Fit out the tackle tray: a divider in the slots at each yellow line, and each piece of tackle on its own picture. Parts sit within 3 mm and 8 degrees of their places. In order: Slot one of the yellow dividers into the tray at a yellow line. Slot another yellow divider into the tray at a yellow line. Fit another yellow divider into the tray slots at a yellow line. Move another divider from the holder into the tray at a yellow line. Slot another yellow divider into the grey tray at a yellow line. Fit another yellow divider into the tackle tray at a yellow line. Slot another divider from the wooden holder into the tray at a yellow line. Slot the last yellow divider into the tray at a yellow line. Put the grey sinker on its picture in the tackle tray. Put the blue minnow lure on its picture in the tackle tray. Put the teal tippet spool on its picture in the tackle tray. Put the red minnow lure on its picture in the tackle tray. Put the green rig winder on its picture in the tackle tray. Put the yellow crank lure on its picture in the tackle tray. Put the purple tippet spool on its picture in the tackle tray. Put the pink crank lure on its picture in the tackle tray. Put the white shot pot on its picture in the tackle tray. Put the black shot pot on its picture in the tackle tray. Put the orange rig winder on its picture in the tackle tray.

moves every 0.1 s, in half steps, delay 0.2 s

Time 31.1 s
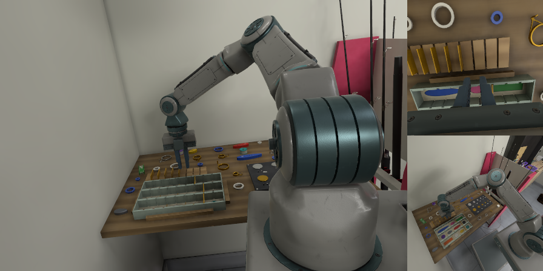C521 R467609461500600500600500502016e535514422

R492508515
hold
hold
R500500500
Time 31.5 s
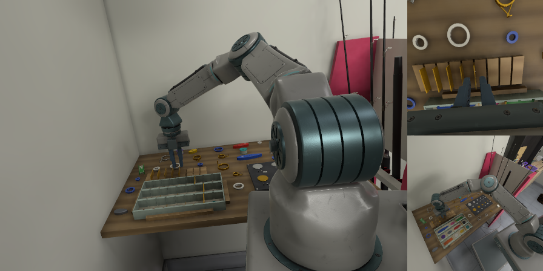C521 R463612467500600500600500502016e531518423

hold
R500510500
R500518500
R500526500
R500526500
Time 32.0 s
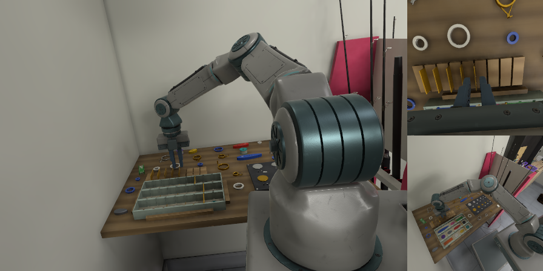C521 R463613467500600500600500502016e531519423

R500520500
R500510500
hold
R500500500
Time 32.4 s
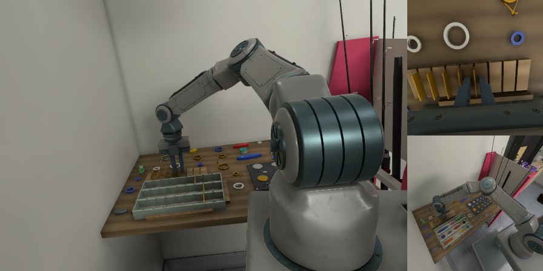C521 R463618467500600500600500502016e530522423

R498500500500500500484
hold
hold
hold
